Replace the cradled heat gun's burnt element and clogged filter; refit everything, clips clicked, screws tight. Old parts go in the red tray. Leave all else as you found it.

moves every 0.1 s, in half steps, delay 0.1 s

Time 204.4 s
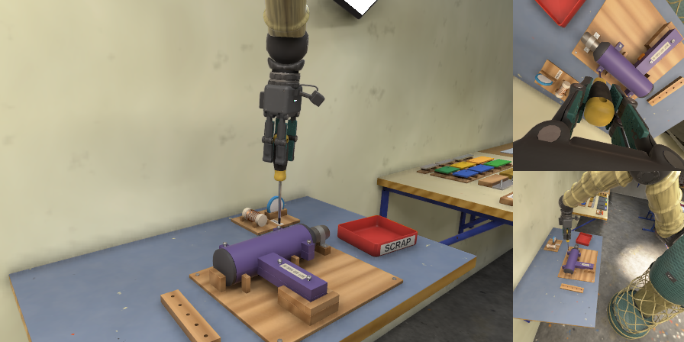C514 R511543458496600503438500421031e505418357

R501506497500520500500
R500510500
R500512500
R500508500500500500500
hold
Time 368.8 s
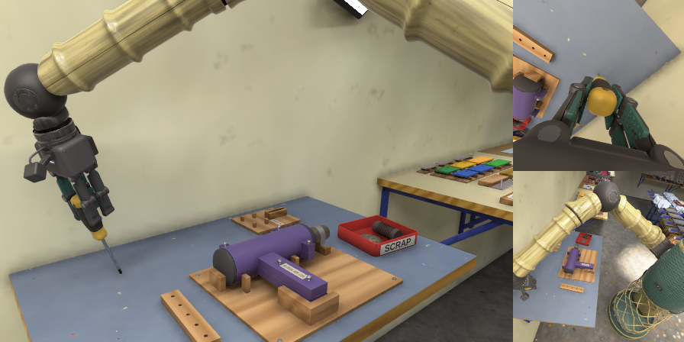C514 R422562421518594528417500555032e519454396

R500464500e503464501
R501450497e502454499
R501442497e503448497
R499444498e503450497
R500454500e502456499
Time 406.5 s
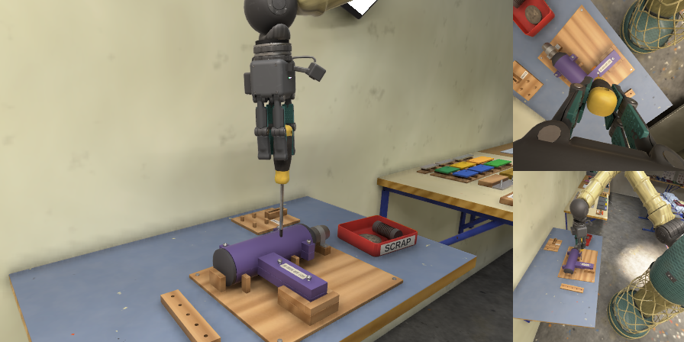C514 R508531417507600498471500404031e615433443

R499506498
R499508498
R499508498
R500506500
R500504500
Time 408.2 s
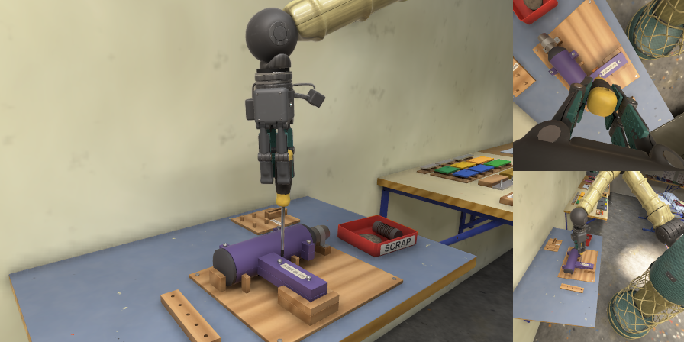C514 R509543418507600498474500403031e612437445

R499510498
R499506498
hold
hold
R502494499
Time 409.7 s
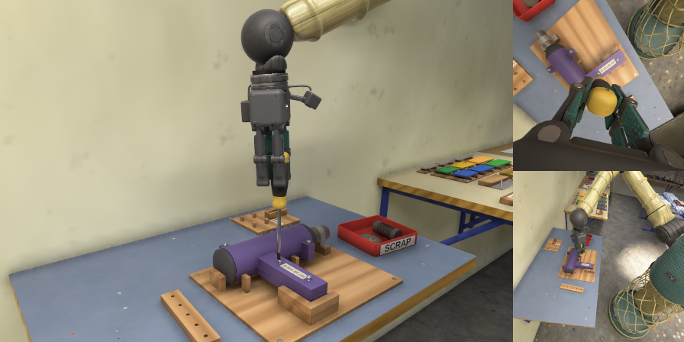C514 R507543417508600499474501403031e609435444

hold
R502506506501546502500e508502499
R505508509501594502500
R508508510501612502500
R509508507501612502500e516480490
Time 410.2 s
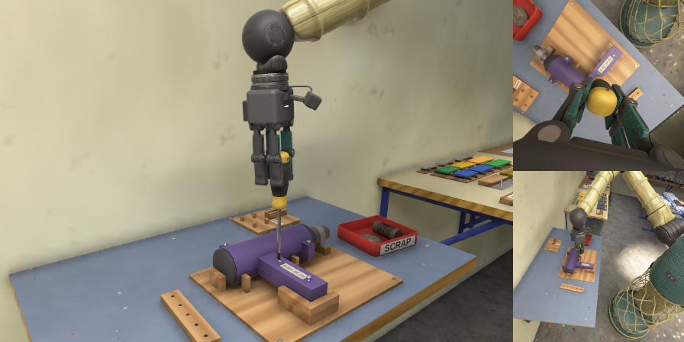C514 R508543418506600496436501423031e611433443

R510508505501612502500e517480489
R511508502501610502500e515472484
R513508500501610502500e509464478
R511508496501608502500e503456473
R509508495501608502500e495448468
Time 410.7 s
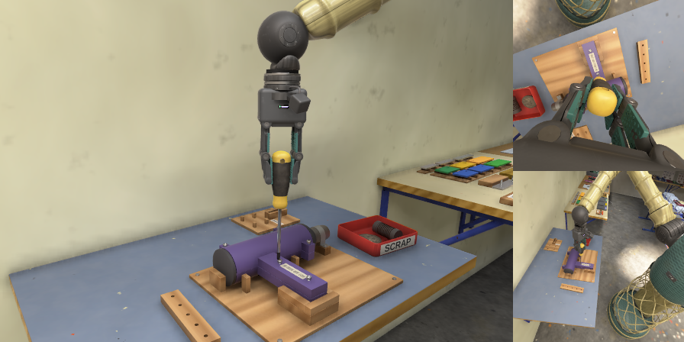C514 R511543419499600494401500514031e614424438

R508508493501606502500e484442461
R508508493501606502500e475434454
R506508492501606502500e461426446
R505508490501606502500e445422437
R502508489501608502500e428416424
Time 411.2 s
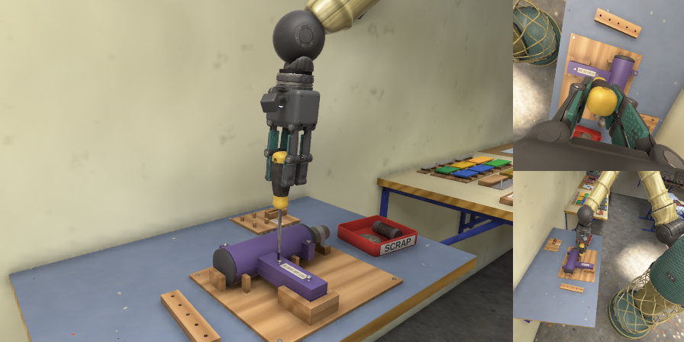C514 R513543417494600498456499590032e608407425

R500508487502610499500e411416413
R497508486502612499500e397422403
R495508487500618500500
R494508489500622500500
R490508491500622500500
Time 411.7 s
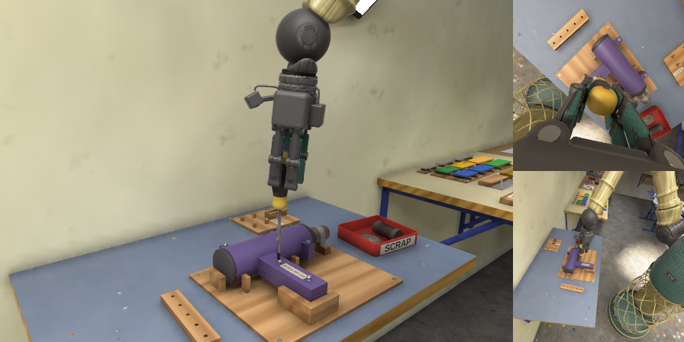C514 R513543414494600505555499583032e584387399

R488508491500622500500e388470400
R487510494500622500500e398484411
R487508498501622502500e405494419
R487508500501622502500
R488508502501622502500
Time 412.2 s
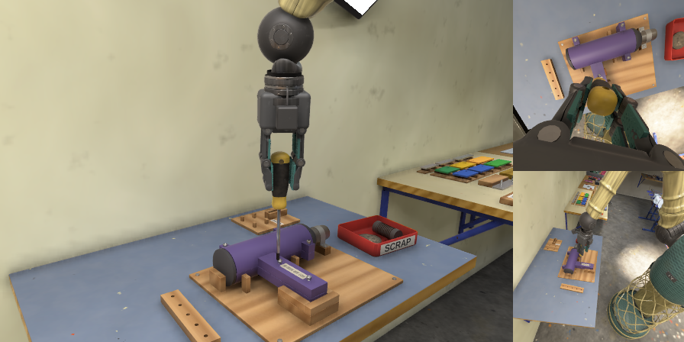C514 R510543413502600508599499486032e559382376

R489508506501622502500e425512440
R493510509501622504500e432516448
R493510511503622503500e433518450
R496508512503622501500e433520450
R498504513503620501500e438520452
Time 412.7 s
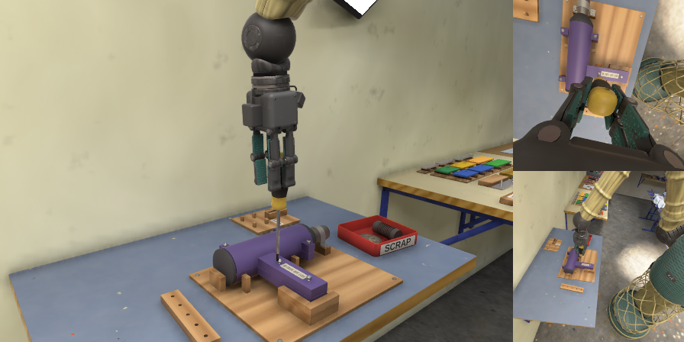C514 R507544415508600502530499405032e543385363

R501504510504598501500e450518461
R502502506504552499500e470512475
hold
hold
hold
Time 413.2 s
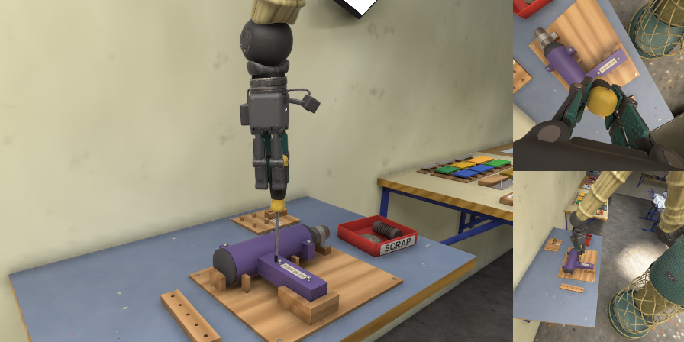C514 R507545417507600498474500403031e537388359

R500488500501500497500
R499474498501492496500
R500458494501450497500
R502448487502406499500
R505452485500386500500e586458520
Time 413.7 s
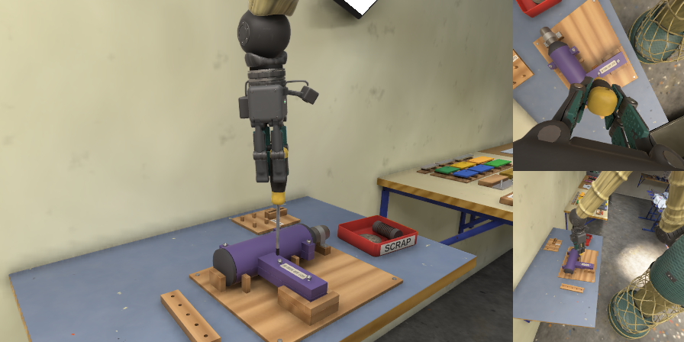C514 R506538416509600501499501400031e544383356

R506462487499380498500e589466536
R507476489499380496500e585474548
R507486491499382496500e582482556
R510492492499382498500e581490565
R513496493499382498500e583498572
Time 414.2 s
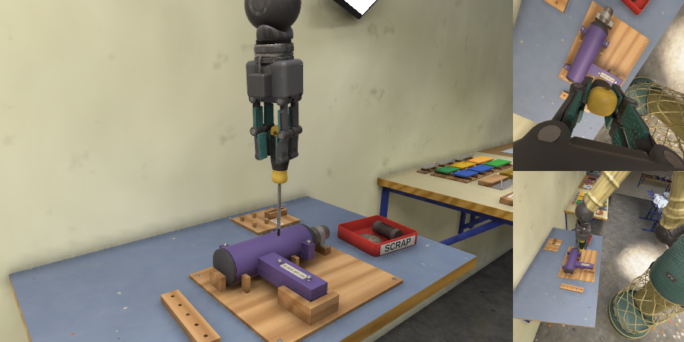C514 R508531413505600508589499455031e566376369

R514498497499382498500e588506579
R515500499499382498500e593516588
R514500503501382497500e601526598
R515500505501382497500e604540607
R512500509499382498500e608556612
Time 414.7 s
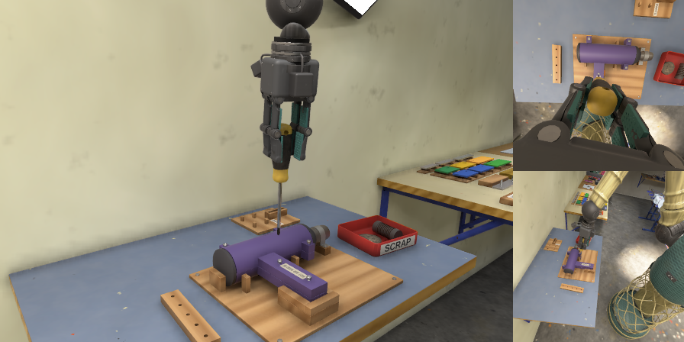C514 R512531413496600508580498560031e592382393

R508500510499382498500e607570615
R507500513499384498500e599582609
R502500512499388498500e585588601
R500500511499390498500e571592591
R498500511502390499500e556590580
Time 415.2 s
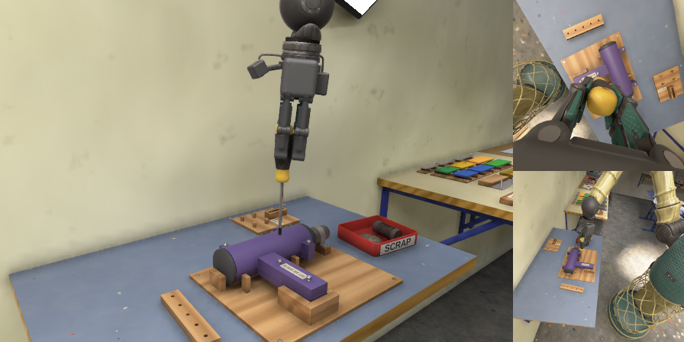C514 R514531416493600500485499599031e616404421

R495500510502392499500e540586569
R494500506499392498500e525582559
R491500503499392498500e512574551
R488500502499392498500e500564542
R488498502499392498500e491552535
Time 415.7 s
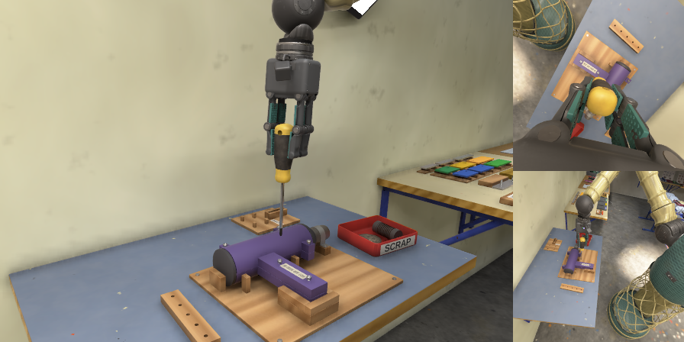C514 R512531419497600493408500540031e622424437

R487500498499392498500e487544528
R488500496500390500500e480536522
R489500493500388500500e481528518
R488498491500390500500e478522514
R492498488499398498500e479518512
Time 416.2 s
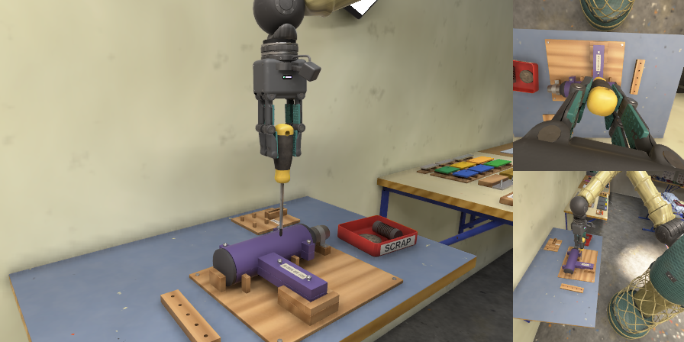C514 R509531419505600494418501443031e617433443

R494498489499408498500e482514509
R495500491500426500500e487510505
R497500492500448500500e491508503
R498502494500472500500
R499506498500490500500
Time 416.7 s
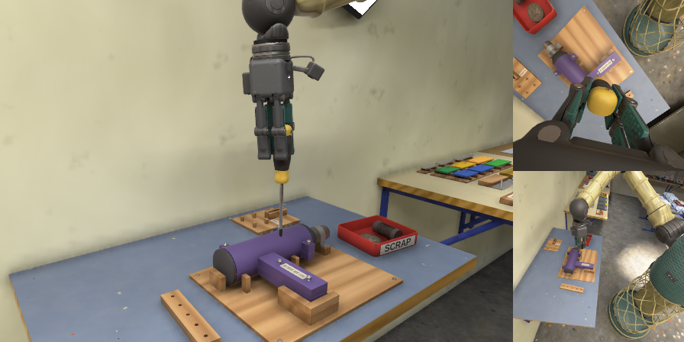C514 R508531417509600498473501404031e614436444

R502508499
R501508497
R499506498
R499506498
hold
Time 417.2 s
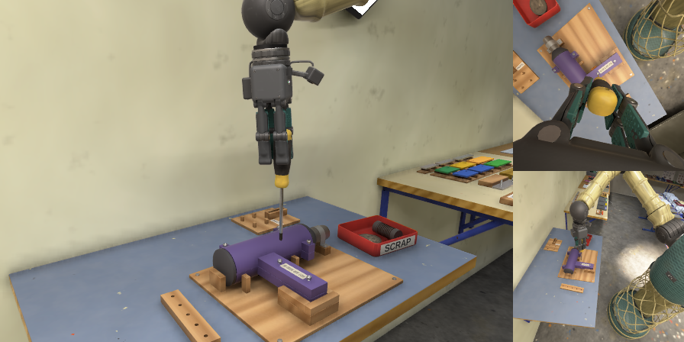C514 R508533417508600498474501403031e614436444

hold
R499500498
R499500498
hold
hold
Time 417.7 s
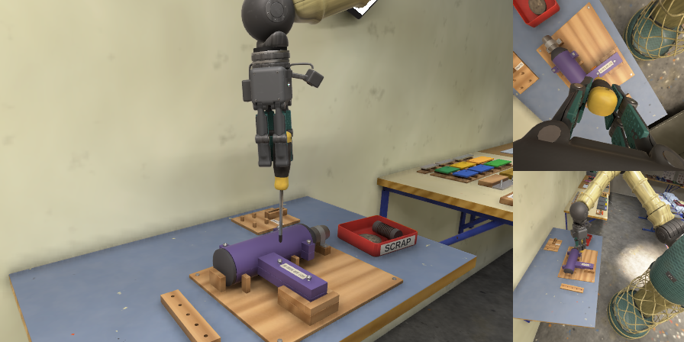C514 R508534416508600498474501403031e613436444

R504516505
R504532511501500497500
R503538509
R501532502
R501524497
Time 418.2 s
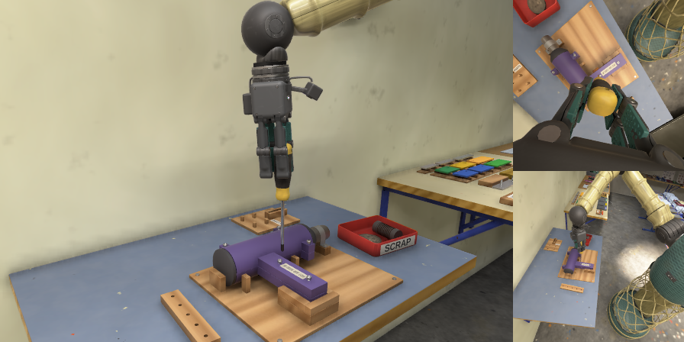C514 R508541418510600499474501403031e611438445

R501516497e498514507
R500514500e500512506
R500512500
hold
hold
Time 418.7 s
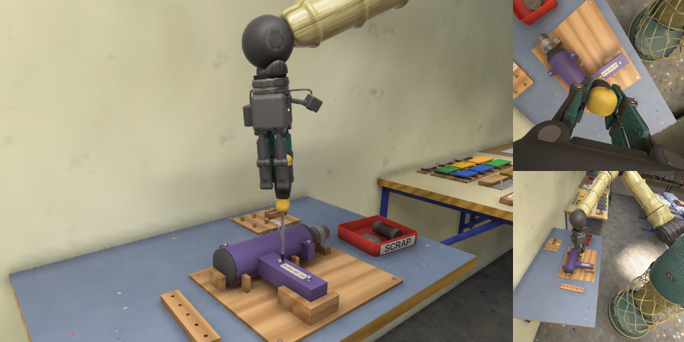C514 R509545418510600499474501403031e610440446

R501492497499500503500
R499486498495500504500
R494486496
R488492490
R488496490
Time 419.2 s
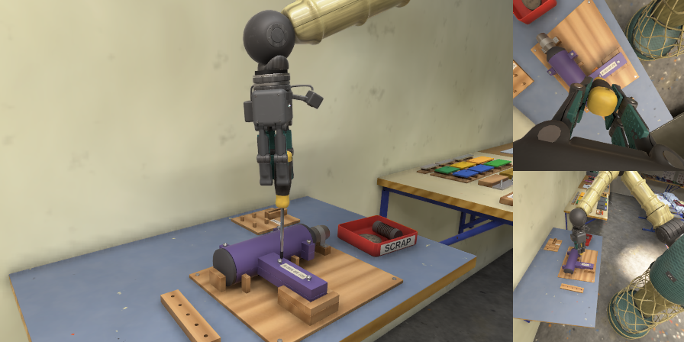C514 R508543418508600497474499403031e611440446

R495500493
R501504497
R502508499
R500508500
hold
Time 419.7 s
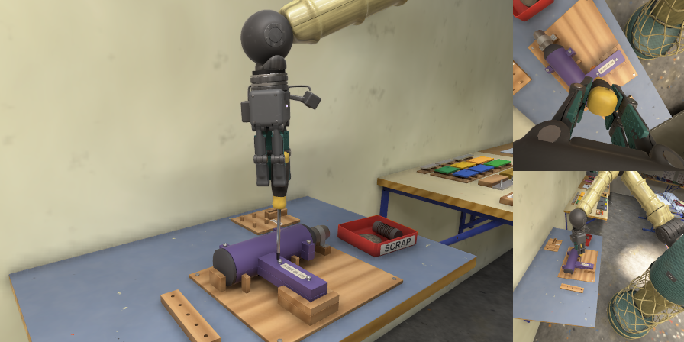C514 R507543417508600497474499403031e610439446

hold
hold
R500502500
R500498500
R503498501
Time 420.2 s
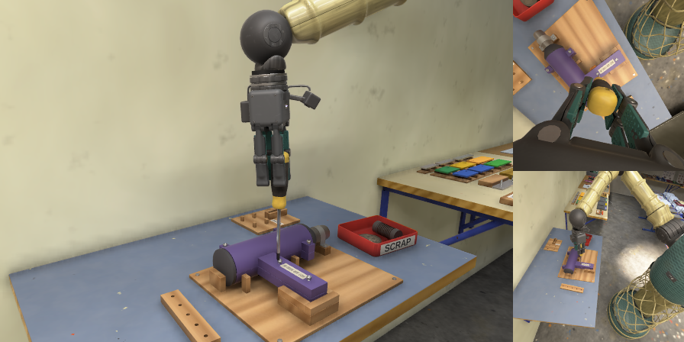C514 R507543417508600497474499403031e610439446

R503498501
R503502501
R500506500
R499506498
R497504499
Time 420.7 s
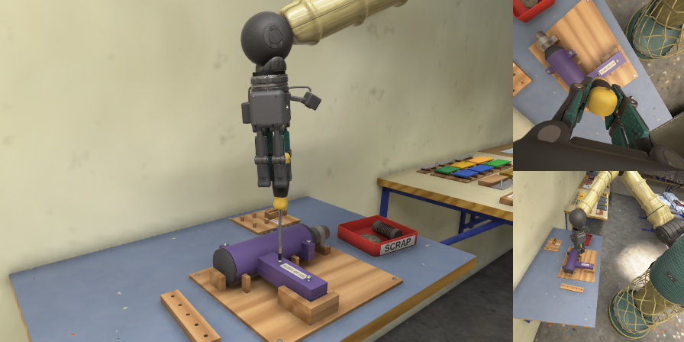C514 R508543417509600497474499403031e610439446

hold
hold
R501506504501548502500e511504500
R505508507500594500500
R507508508498612501500
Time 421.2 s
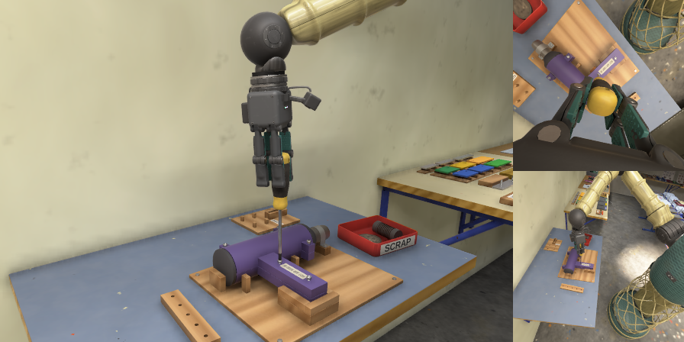C514 R508543418508600495444500417031e611439445

R510508505499612503500e531496497
R511508502499612503500e533496497
R511508502497612503500e533490492
R511508500497610503500e529482487
R511508496497608503500e524476485
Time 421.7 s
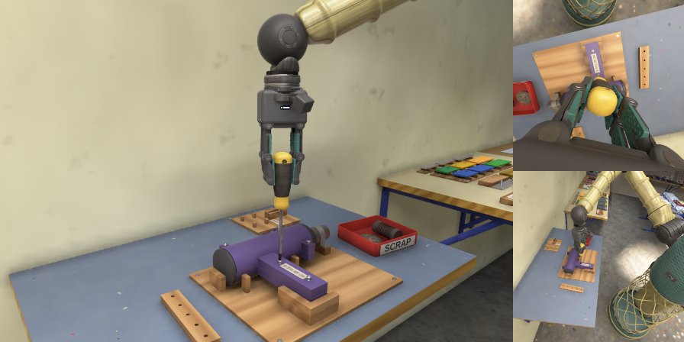C514 R511543420500600491400500504031e618434443

R510508492497606503500e516466479
R507508491497604503500e506454475
R506508492497602503500e495448468
R505508490497602503500e484438461
R504508488497604503500e468428452
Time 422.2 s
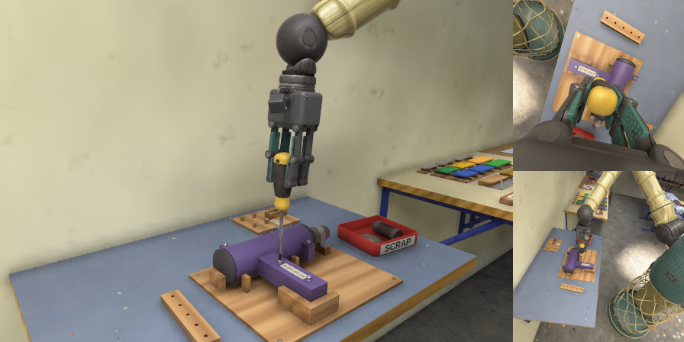C514 R514544418492600495446500584032e618420434

R502508487499602503500e450420444
R499508485498602501500e435418436
R497508486497602499500e419418427
R495506487496604499500e407422419
R495506485496604499500e399428413
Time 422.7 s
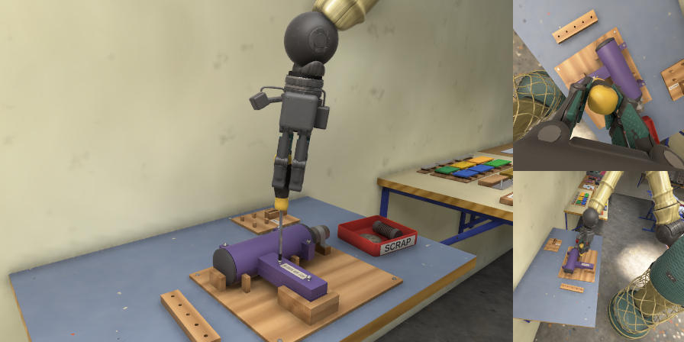C514 R514544415489599505536499593032e600397415

R493506486496610499500e390438408
R488506485496618499500e388452406
R485506488494620500500
R484506491492622503500
R484506497493622505500e420492437
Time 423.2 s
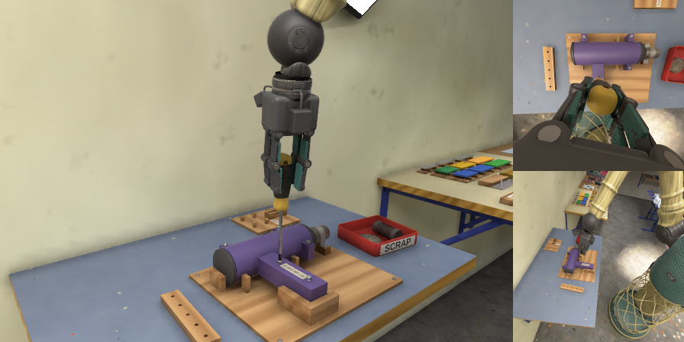C514 R511544413500599512599499513032e570383387

R484506502496622506500e431500448
R485508505498622505500e436506457
R486508507498622505500e438508458
R489508510499622504500e441510460
R491508512501622504500e442512463
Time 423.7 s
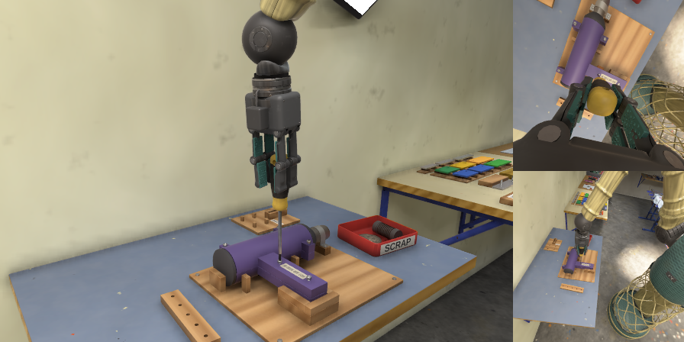C514 R507544414509599505555499416032e553384374

R497508514501622502500e447514466
R501508515501620502500e448514468
R503508508501588502500e461512476
R503508501502540499500e476508487
hold
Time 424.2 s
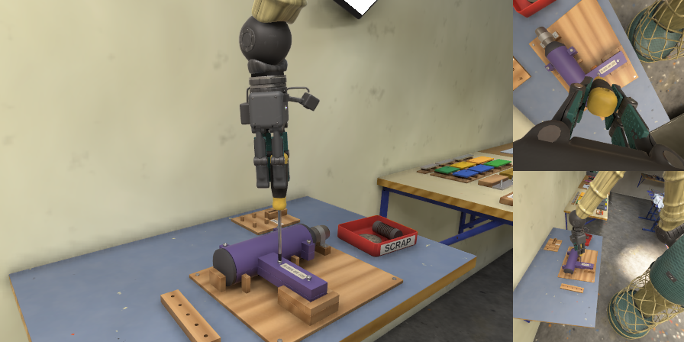C514 R507544417508600497475500403031e544386367

hold
R502496499498500501500
R503486497499492503500
R501486491501452502500
R501492485503410501500e543488525
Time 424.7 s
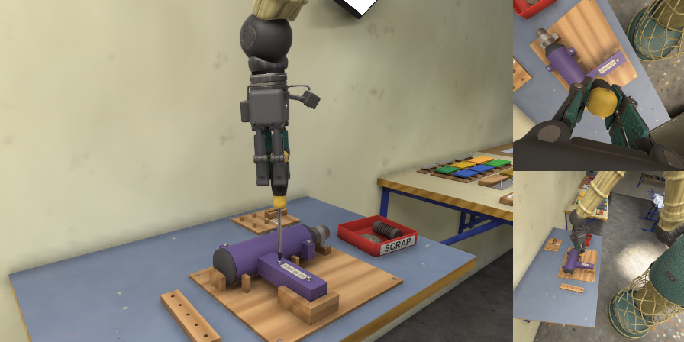C514 R507542416508600499489499401031e547384367

R502496487502390499500e551490537
R504500488500386500500e553492542
R507500489500384500500e557494547
R509498488500384500500e561496552
R510498492502386499500e567500557
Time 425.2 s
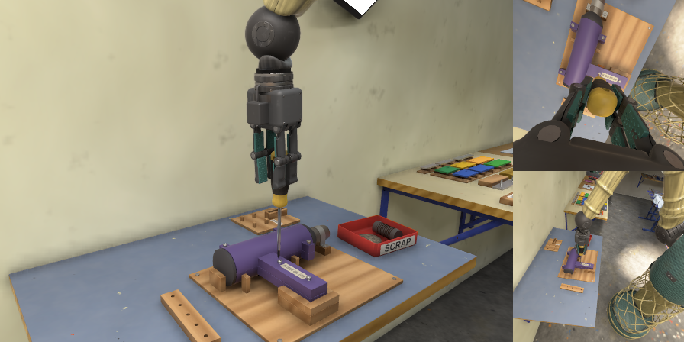C514 R509542413504600506581500442031e562382379

R513498495502386499500e572506564
R514500497502386499500e579512572
R513500500500386500500e586522580
R514500503501384497500e593534588
R513500506502384499500e602546595
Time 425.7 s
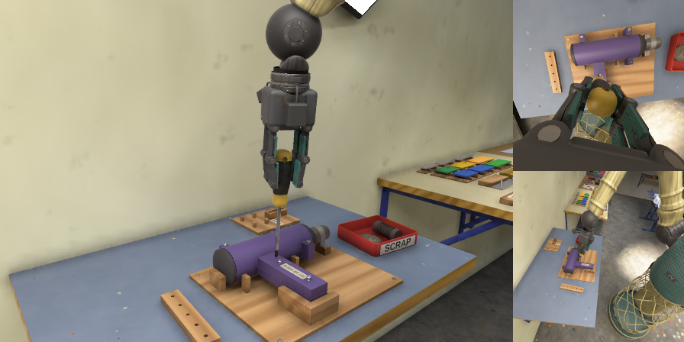C514 R512542413496600507590500544031e584387399

R510500509502388499500e603558599
R510500509502390499500e601570598
R506498511502392499500e591576588
R501500510500394500500e582582581
R500500511502396499500e569584573
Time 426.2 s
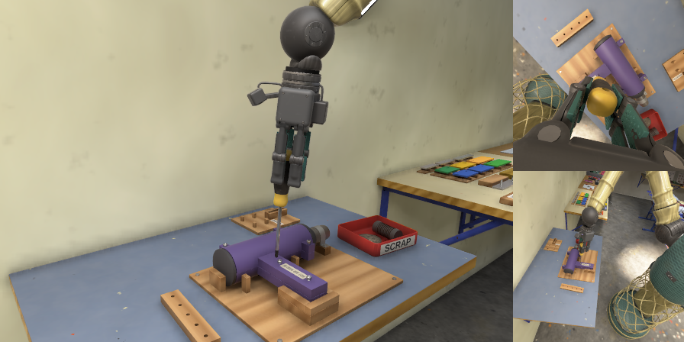C514 R514542416491600500509500600031e610405424

R498500511502398499500e557582564
R497500510502400499500e543578555
R494500508502400499500e531572546
R492498507502400499500e521566539
R491500505500398500500e508560535
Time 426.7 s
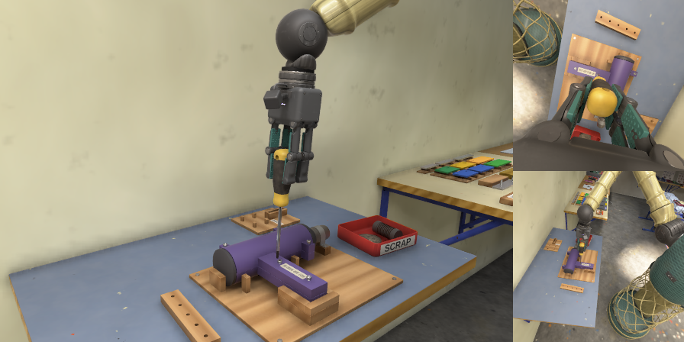C514 R513542419494600494425500566031e620426438

R489500504500396500500e500552530
R487500500502394499500e492544526
R487498498502394499500e484536521
R488498496500394500500e482526515
R488500496501392502500e479522512
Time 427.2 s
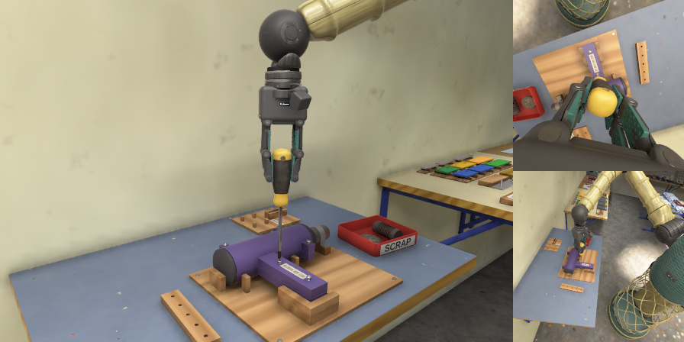C514 R510542419502600492403500474031e617437444

R489500493501390502500e478518510
R490498491502390499500e477514508
R492498488502400499500e481512507
R494498489500418500500
R499500492500444500500
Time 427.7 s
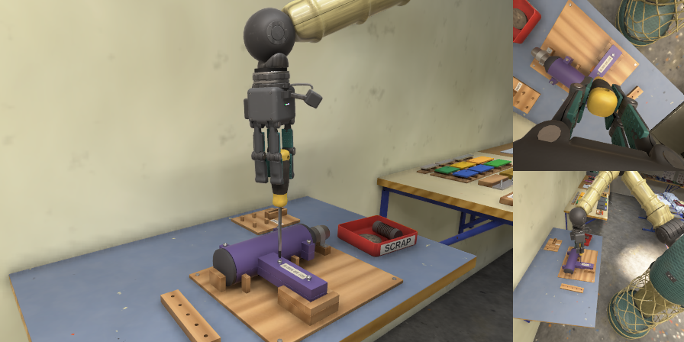C514 R507542417507600497463500407031e612440446

R501504496500474500500
R499508498
R500512500
R500510500
hold
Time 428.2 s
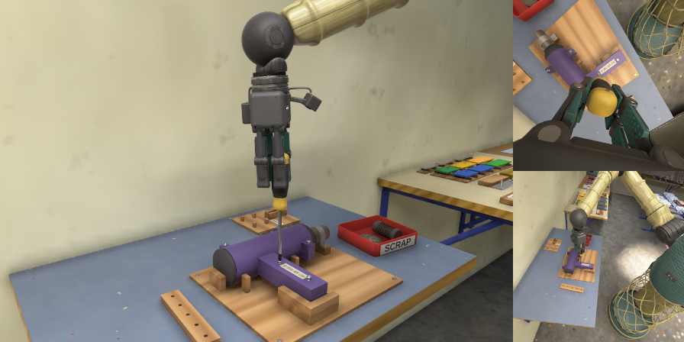C514 R507544417508600498474500403031e611440446

hold
R501506504500548500500
R505508507498594501500e514496497
R506508506499612503500e523498498
R510508505499612503500e526496497
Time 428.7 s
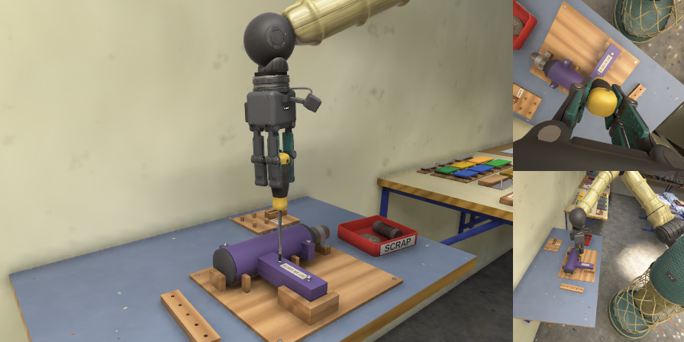C514 R508544419506600495429500430031e613439445

R510508503497612503500e528494494
R511508500497610503500e527490492
R510508499497608503500e526486491
R509508497495606504500e523482487
R508508493495606504500e517474483
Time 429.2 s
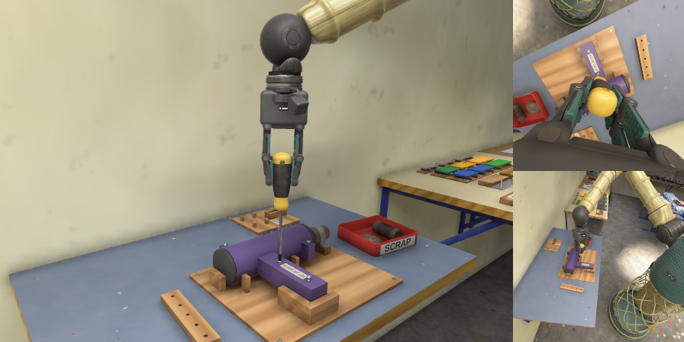C514 R511544419499600493402500522032e618433442

R507508491495606504500e510464480
R505508490496604506500e502458476
R504508488498602505500e492450471
R502508489497602503500e478444463
R500506489495602504500e467438456
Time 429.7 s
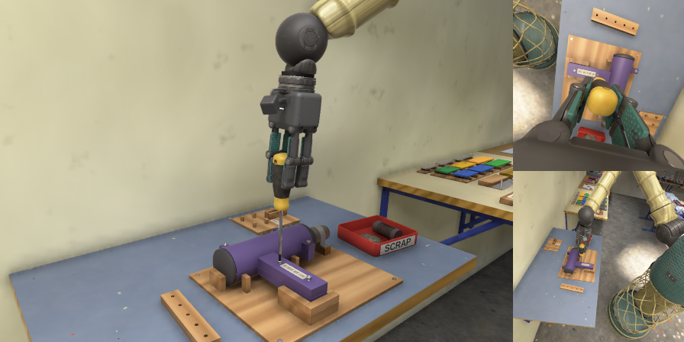C514 R513544417493600498461499592032e615418433

R500506487497602503500e454430449
R499506485496602501500e439428443
R497506486496604501500e428428435
R495506487494606500500e419434429
R491506486494610500500e409440424
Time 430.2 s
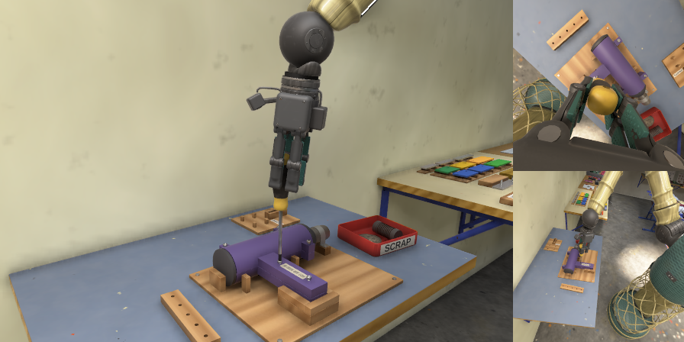C514 R513544415492600506552499585032e598397415

R488506485494616500500e405448419
R487506488494620502500e406458421
R486506490493622505500e415472429
R485506495493624505500e423482439
R483504500493622505500e435492449
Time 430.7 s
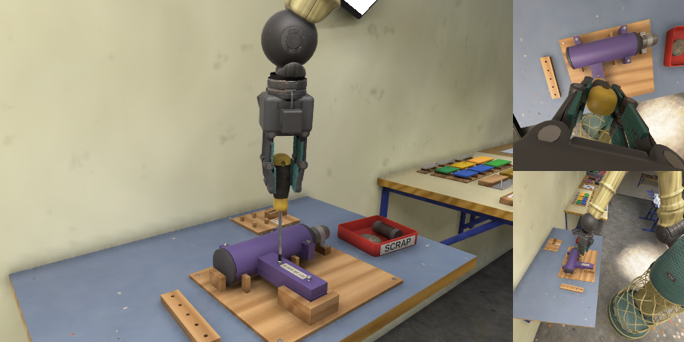C514 R510544413502599510600499493032e571385390

R484506504496622506500e441496453
R487506507498622505500e442500457
R490504508498622507500e447500458
R493504511499622504500e447504459
R496504512499622503500e450506463
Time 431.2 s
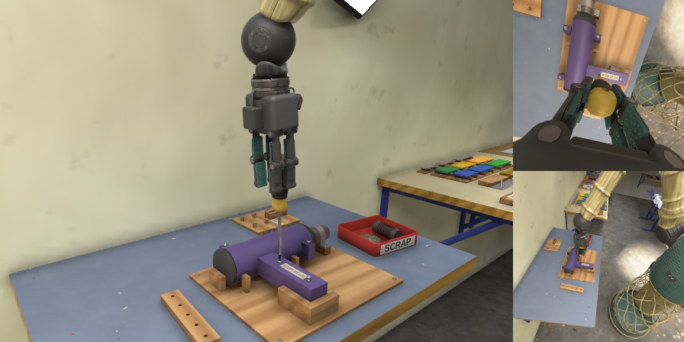C514 R507544415508600502537499407032e555385378

R498504511501622502500e452508462
R500504506500592500500
R501504502500544500500
R501504497
hold
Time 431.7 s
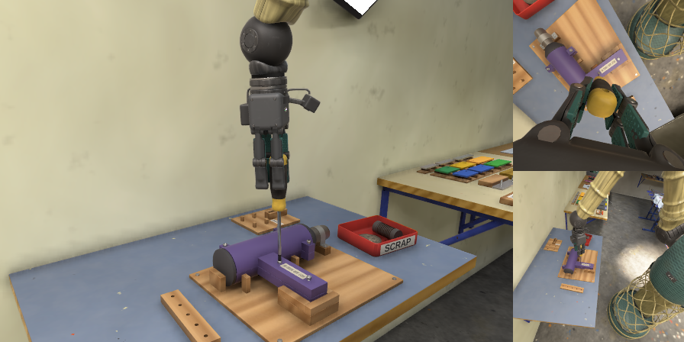C514 R507544417507600499474501403031e548385371

hold
R503498497499500503500
R505488496499500504500e513490495
R503484497499476504500e515488495
R502490493498436501500
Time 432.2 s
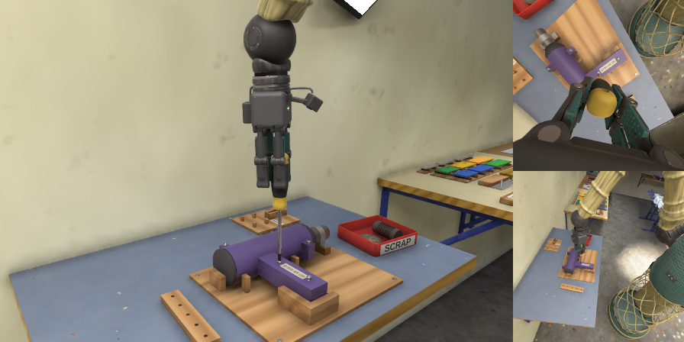C514 R507543417505600499481500402031e550384370

R500498489500408500500
R500500489502396499500
R505498490502388499500e555498546
R507498489500386500500e563500558
R509498490500386500500e566504559
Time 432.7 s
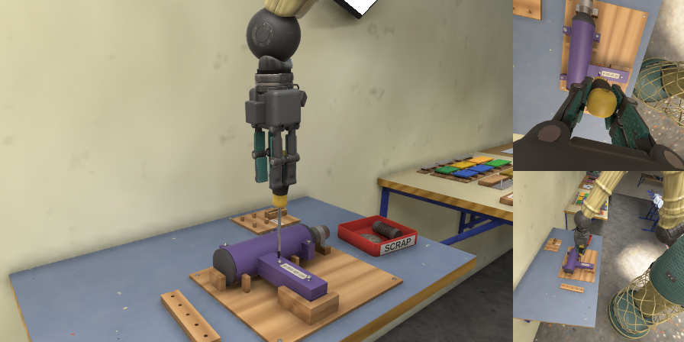C514 R508542414503600504570500429031e563383381

R511500494502386499500e567508561
R509500497502386499500e573514567
R509498497500384500500e578522574
R513498500502386499500e584530580
R512498504502386499500e591540587
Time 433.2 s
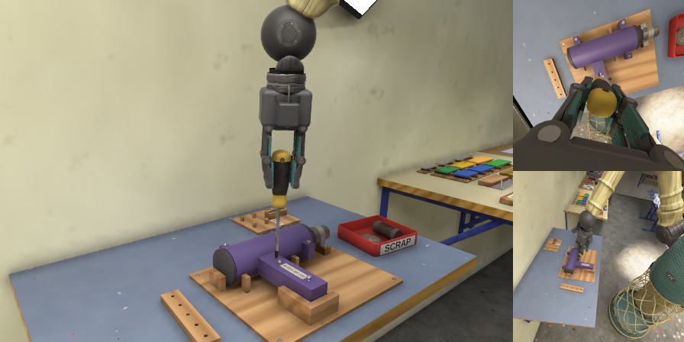C514 R511542413498600505596501528031e583387399

R511500507502386499500e592554590
R509500507502384499500e592564590
R507500508502386499500e586572586
R503500509502390499500e576576577
R501500508502394499500e565576570
